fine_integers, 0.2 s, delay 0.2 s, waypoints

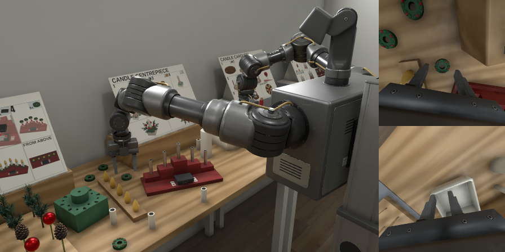R 559 -181 891, 0 1 -100, 28 96 0, 30. L 645 391 821, 0 0 -100, -35 -94 0, 62. Base. Camera -416 854 1432, 75 -55 -36, -60 -80 -2
55880,-18086,89123,-4476,-31051,-84,2959,64520,39088,82095,30914,-5516,-37,6206,0,0,0

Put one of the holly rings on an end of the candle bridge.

55871,-18036,89119,-4475,-31052,-84,2959,64438,38986,80660,30922,-5510,-18,6206,12,0,-2
